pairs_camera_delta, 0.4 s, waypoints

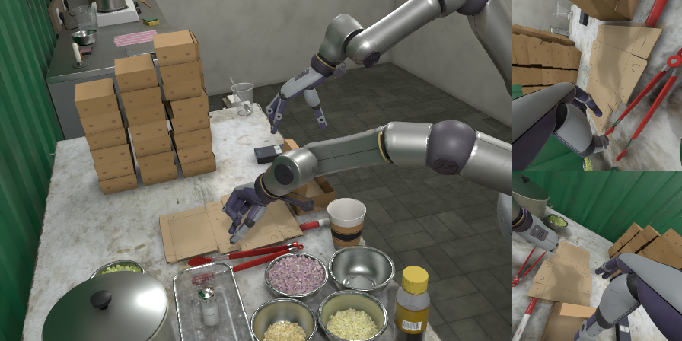R 109 -114 1211, 9 86 51, -99 4 11, 106, tips 16 -12 136, 28 115 137, 5 116 138, -18 116 134. L -54 144 1113, -53 83 18, 25 35 -90, 15, tips 16 -25 137, 25 -78 138, 6 -36 99, -11 -31 88. Camera 777, -9 -86 -51

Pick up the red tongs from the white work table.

R: position x=+0 y=+0 z=+0 rotation rx=+0.1 ry=+0.0 rz=+0.0 | L: position x=+125 y=-18 z=-4 rotation rx=+14.3 ry=+10.8 rz=-20.4 grip=+3 thumb thumb_x=+1 thumb_y=+3 thumb_z=+0 index index_x=+0 index_y=-2 index_z=+0 middle middle_x=+0 middle_y=+0 middle_z=-1 ring ring_x=+0 ring_y=+0 ring_z=+0
